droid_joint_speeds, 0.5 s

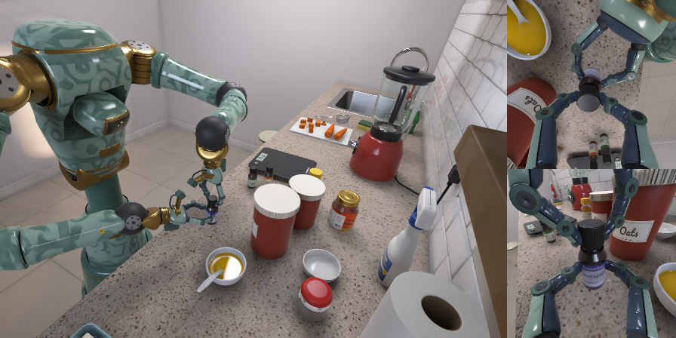R joints 31 42 -65 112 18 -11 116, 376 18 78, 54 81 -23, 83 -55 -1, 19, tips 0 -14 94, 0 17 96. L joints 77 25 -82 99 -103 94 -118, 380 24 112, 0 0 -100, -98 20 0, 15, tips 0 10 95, 0 -15 96. Torso joints 482. Camera 664 -379 520, -35 76 -54, 88 47 9

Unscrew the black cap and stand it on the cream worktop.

[-0.36, -0.19, 0.33, 0.10, -0.40, -0.29, 0.13, 0.94, 0.000, 0.000, 0.000, 0.000, 0.000, 0.000, -0.11, -0.03, 0.14, 0.00, -0.10, 0.11, 1.91, 1.00, 0.000, 0.000, 0.004, 0.000, 0.000, 0.000, 0.001]
